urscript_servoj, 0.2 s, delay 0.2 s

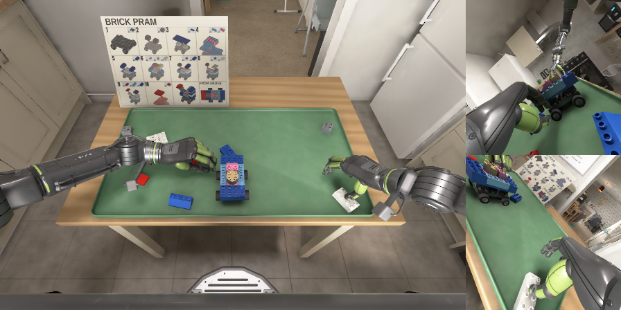R joints 46 86 -82 122 38 -17 35, 380 -296 45, 14 9 -99, 85 50 17, 69, tips 16 4 124, 24 89 125, 6 88 125, -10 40 66, -21 39 60. L joints 51 46 -84 82 -15 49 65, 427 70 51, 1 -70 -72, -2 72 -70, 12, tips 15 -34 125, 24 -60 125, 6 -60 126, -10 -40 66, -22 -39 59. Torso joints 456. Base. Head 0 55. Camera 93 0 594, 57 0 -82, 0 -100 0
servoj([0.7980, 1.5054, -1.4374, 2.1339, 0.6660, -0.3002, 0.6087]) # right
rq_move(71) # right
set_thumb([0.016, 0.004, 0.124]) # right
set_index([0.024, 0.089, 0.125]) # right
set_middle([0.006, 0.088, 0.125]) # right
set_ring([-0.010, 0.040, 0.066]) # right
set_little([-0.021, 0.039, 0.060]) # right
servoj([0.8952, 0.8047, -1.4616, 1.4282, -0.2535, 0.8606, 1.1289]) # left
rq_move(224) # left
set_thumb([0.015, -0.034, 0.125]) # left
set_index([0.024, -0.060, 0.125]) # left
set_middle([0.006, -0.060, 0.126]) # left
set_ring([-0.010, -0.040, 0.066]) # left
set_little([-0.022, -0.039, 0.059]) # left
set_torso([0.456])
set_base([0.000, 0.000, 0.0000])
set_head([-0.0002, 0.9613])

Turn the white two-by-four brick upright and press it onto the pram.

servoj([0.8295, 1.4782, -1.4450, 2.0797, 0.7800, -0.2920, 0.4994]) # right
rq_move(76) # right
set_thumb([0.015, 0.005, 0.124]) # right
set_index([0.024, 0.088, 0.126]) # right
set_middle([0.006, 0.087, 0.125]) # right
set_ring([-0.011, 0.040, 0.066]) # right
servoj([0.8952, 0.8010, -1.4616, 1.4222, -0.2535, 0.8631, 1.1286]) # left
set_thumb([0.015, -0.033, 0.125]) # left
set_little([-0.021, -0.039, 0.059]) # left
set_base([0.000, 0.000, 0.0002])
set_head([0.0023, 0.9601])
